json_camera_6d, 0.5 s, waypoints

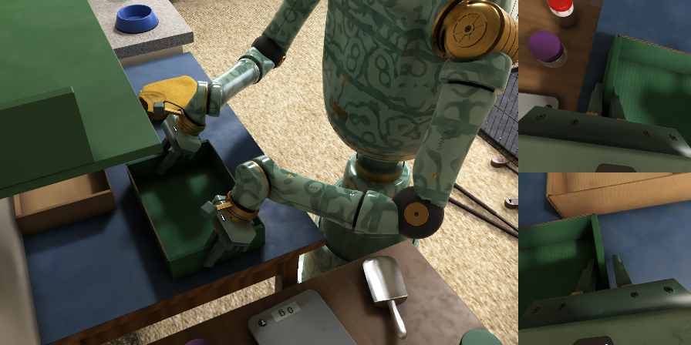R -243 -20 1273, -61 71 35, -43 -67 60, 29. L -104 174 1070, -50 78 39, -44 -61 66, 9. Base. Camera 879, -1 -73 -68
{"right": {"position": [-0.243, -0.020, 1.273], "rotation": [-0.665, -0.217, -0.714, -0.431, -0.670, 0.605], "gripper": 0.029}, "left": {"position": [-0.104, 0.174, 1.070], "rotation": [-0.750, -0.158, -0.642, -0.437, -0.610, 0.661], "gripper": 0.009}, "base": [0.000, 0.000, 0.000]}

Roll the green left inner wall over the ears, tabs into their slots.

{"right": {"position": [-0.245, -0.015, 1.280], "rotation": [-0.643, -0.247, -0.725, -0.423, -0.675, 0.605], "gripper": 0.029}, "left": {"position": [-0.109, 0.175, 1.068], "rotation": [-0.655, -0.279, -0.702, -0.447, -0.607, 0.658], "gripper": 0.007}, "base": [0.000, 0.000, 0.000]}
